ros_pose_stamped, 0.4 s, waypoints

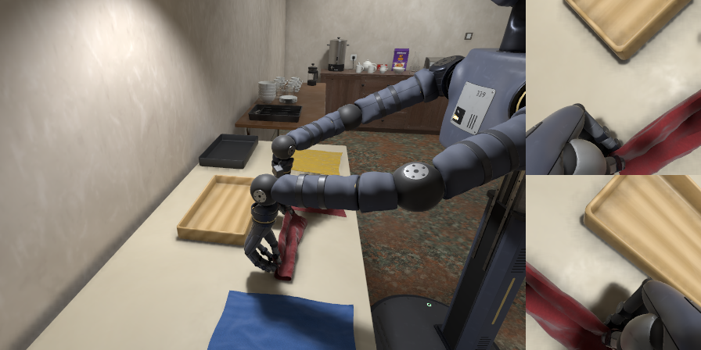R 584 -49 853, -55 10 -83, 82 -15 -55, 0, tips 14 40 125, 21 51 126, 2 48 126, -12 47 122, -28 88 110. L 631 174 845, -54 13 -83, -81 20 55, 0, tips 14 -40 125, 21 -51 126, 4 -48 126, -13 -47 122, -27 -49 109. Base. Camera 654 808 1409, 1 -90 -44, -100 -1 -1
right_pose: {position: {x: 0.5843, y: -0.0488, z: 0.8533}, orientation: {x: -0.734, y: -0.614, z: 0.186, w: 0.222}}
right_gripper: {position: 0.0000}
right_thumb: {thumb_x: 0.0142, thumb_y: 0.0402, thumb_z: 0.1252}
right_index: {index_x: 0.0211, index_y: 0.0508, index_z: 0.1257}
right_middle: {middle_x: 0.0020, middle_y: 0.0478, middle_z: 0.1259}
right_ring: {ring_x: -0.0125, ring_y: 0.0466, ring_z: 0.1217}
right_little: {little_x: -0.0279, little_y: 0.0882, little_z: 0.1096}
left_pose: {position: {x: 0.6313, y: 0.1735, z: 0.8445}, orientation: {x: 0.589, y: -0.755, z: -0.228, w: 0.178}}
left_gripper: {position: 0.0000}
left_thumb: {thumb_x: 0.0141, thumb_y: -0.0396, thumb_z: 0.1251}
left_index: {index_x: 0.0207, index_y: -0.0508, index_z: 0.1258}
left_middle: {middle_x: 0.0038, middle_y: -0.0482, middle_z: 0.1258}
left_ring: {ring_x: -0.0128, ring_y: -0.0471, ring_z: 0.1215}
left_little: {little_x: -0.0272, little_y: -0.0490, little_z: 0.1095}
base: {forward: 0.0000, left: 0.0000, turn_left: 0.000}

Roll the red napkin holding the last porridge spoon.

right_pose: {position: {x: 0.5872, y: -0.0500, z: 0.8503}, orientation: {x: -0.731, y: -0.612, z: 0.192, w: 0.231}}
right_thumb: {thumb_x: 0.0187, thumb_y: 0.0708, thumb_z: 0.1110}
right_index: {index_x: 0.0192, index_y: 0.0325, index_z: 0.1180}
right_middle: {middle_x: 0.0046, middle_y: 0.0393, middle_z: 0.1213}
right_ring: {ring_x: -0.0125, ring_y: 0.0472, ring_z: 0.1217}
right_little: {little_x: -0.0277, little_y: 0.0891, little_z: 0.1096}
left_pose: {position: {x: 0.6343, y: 0.1733, z: 0.8431}, orientation: {x: 0.588, y: -0.751, z: -0.237, w: 0.184}}
left_thumb: {thumb_x: 0.0185, thumb_y: -0.0705, thumb_z: 0.1104}
left_index: {index_x: 0.0195, index_y: -0.0331, index_z: 0.1181}
left_middle: {middle_x: 0.0047, middle_y: -0.0392, middle_z: 0.1211}
left_ring: {ring_x: -0.0127, ring_y: -0.0479, ring_z: 0.1215}
left_little: {little_x: -0.0271, little_y: -0.0494, little_z: 0.1094}
